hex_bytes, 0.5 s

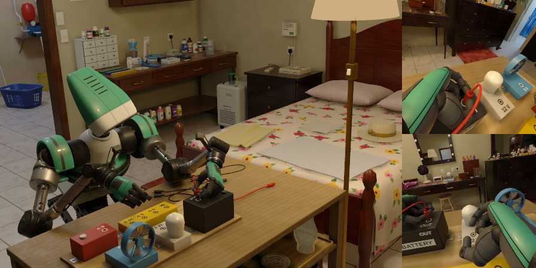R -199 691 1476, 77 63 9, 33 -27 -90, 12, tips 17 28 106, 18 66 108, 6 43 74, -10 40 66, -21 39 60. L -50 696 1489, -66 65 -38, -50 0 86, 2, tips 18 -35 106, 19 -58 108, 6 -45 63, -10 -43 55, -22 -42 50. Camera 815, -1 31 95, 100 5 0

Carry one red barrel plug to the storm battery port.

8027FF802801800800E0F8008008008008008008008008008008008008008008007CF809803801800800FFF800800800800800800800800800800800800800800800
